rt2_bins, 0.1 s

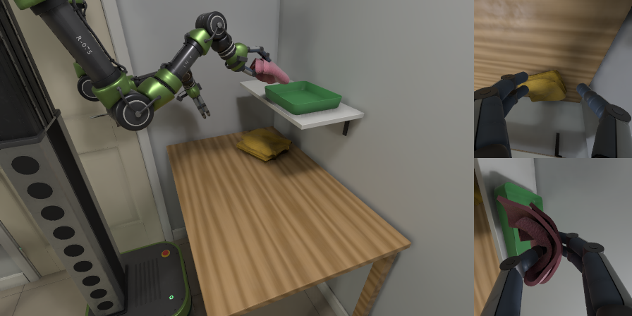R 663 -33 1277, 95 17 -27, 26 5 96, 5, tips 0 -11 145, 12 11 148, -12 11 147. L 485 258 1017, 36 -11 -92, 7 99 -9, 76, tips 0 47 146, 12 -46 147, -12 -46 146. Base. Camera 263 -887 1457, 27 81 -52, 94 -33 -3

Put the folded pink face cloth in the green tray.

0 138 128 129 127 132 129 255 128 128 128 128 128 128 128 128 128 128 128 128 128 128 128 102 128 128 128 128 128 128 128 128 128 128 128 128
